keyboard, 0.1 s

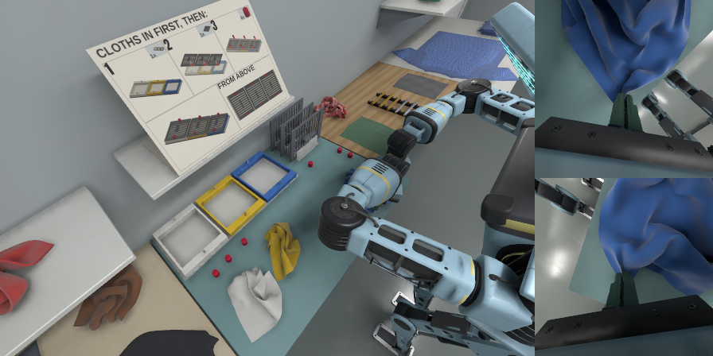R 422 805 638, 1 100 0, -100 1 6, 2. L 330 775 490, -1 100 -1, 95 1 -32, 2. Base. Camera 821, -7 76 65, 100 9 0

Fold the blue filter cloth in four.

R> a1 r8 s2 e1 x2 L> a4 r5 s4 e1 x2
